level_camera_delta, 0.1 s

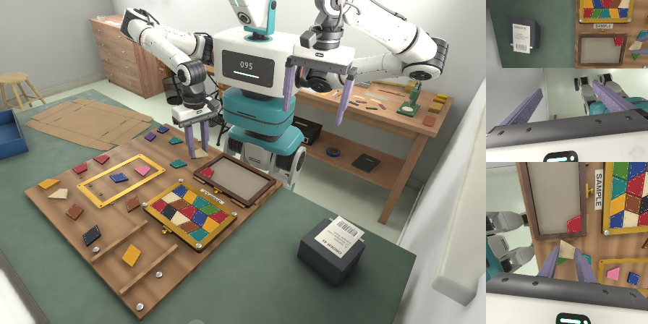R -133 535 750, -1 100 1, -79 0 -62, 38. L 184 341 656, 0 100 0, -86 0 51, 128. Base. Camera 602, 1 61 79, 100 -2 0

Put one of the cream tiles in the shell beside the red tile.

R538505483499479499497 L500500500500500500500 B500500500
